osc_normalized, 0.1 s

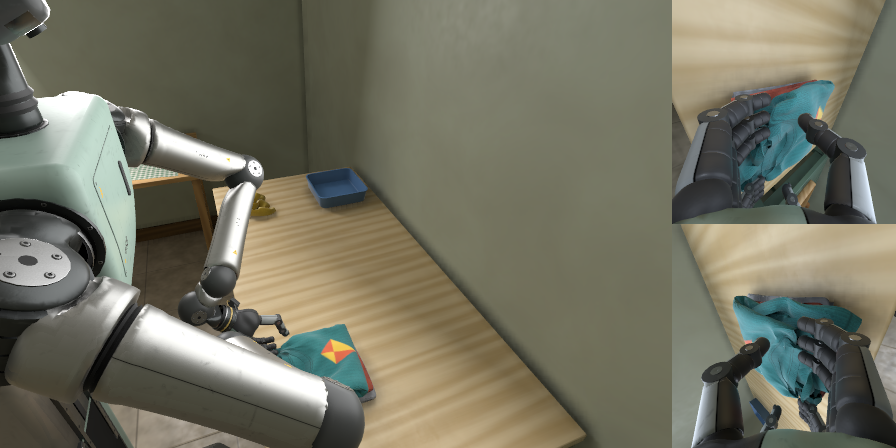R 345 -76 94, 70 2 -72, -72 3 -70, 32, tips 0 -26 145, 23 24 146, 0 24 146, -23 24 146. L 350 82 95, 70 -3 -71, 71 3 70, 32, tips 0 26 145, 23 -23 146, 0 -24 147, -23 -23 146. Base. Camera 268 -572 897, 28 77 -57, 94 -34 0

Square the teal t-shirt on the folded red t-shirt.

[-0.001, 0.001, -0.015, 0.000, 0.000, 0.000, 0.50, 0.000, 0.000, 0.000, 0.000, 0.000, 0.000, 0.000, 0.000, 0.000, 0.000, 0.000, 0.000, -0.002, -0.002, -0.015, 0.000, 0.000, 0.000, 0.49, 0.000, 0.000, 0.000, 0.000, 0.000, 0.000, 0.000, 0.000, 0.000, 0.000, 0.000, 0.000, 0.000, 0.000, 0.000]
